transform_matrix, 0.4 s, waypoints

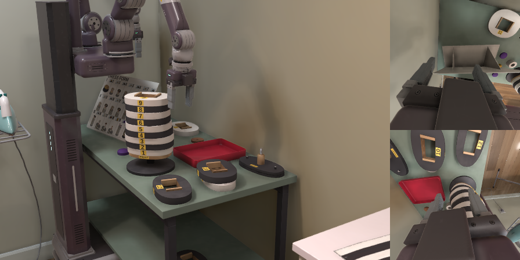R 130 -565 1000, -2 11 -99, -100 -9 1, 63. L 300 231 1080, -1 0 -100, 0 -100 0, 94. Base. Camera -610 -1939 1366, 48 83 -28, 86 -51 -1
right matrix: 0.092 -0.996 -0.016 0.130 -0.990 -0.093 0.109 -0.565 -0.110 0.006 -0.994 1.000; gripper: 0.063
left matrix: 1.000 0.000 -0.007 0.300 0.000 -1.000 0.004 0.231 -0.007 -0.004 -1.000 1.080; gripper: 0.094
base: 0.000 0.000 0.000

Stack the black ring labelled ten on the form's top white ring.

right matrix: -0.218 -0.976 0.022 0.171 -0.971 0.219 0.099 -0.625 -0.101 0.000 -0.995 0.855
left matrix: 1.000 0.000 -0.008 0.300 0.000 -1.000 0.006 0.231 -0.008 -0.006 -1.000 1.080
